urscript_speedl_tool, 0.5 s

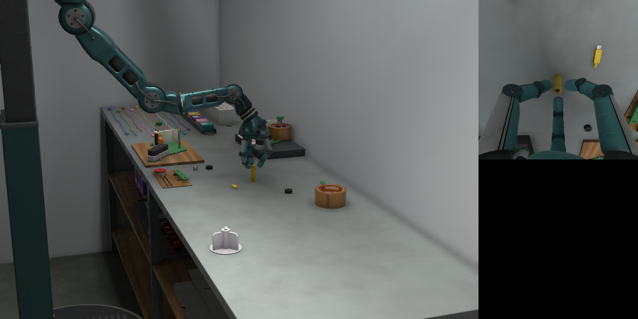R 45 661 2298, 0 100 0, -98 0 21, 27, tips 0 -22 152, 19 11 151, -19 11 151. Base. Camera 1526, 0 27 96, 100 0 0

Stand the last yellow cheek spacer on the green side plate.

speedl(in_tool([0.000, 0.000, 0.008, 0.01, 0.00, 0.00]), a=5)
rq_move(207)
set_thumb([0.000, 0.003, 0.000])
set_index([-0.003, -0.004, 0.001])
set_middle([0.002, -0.003, 0.000])
set_base([0.000, 0.000, 0.000])
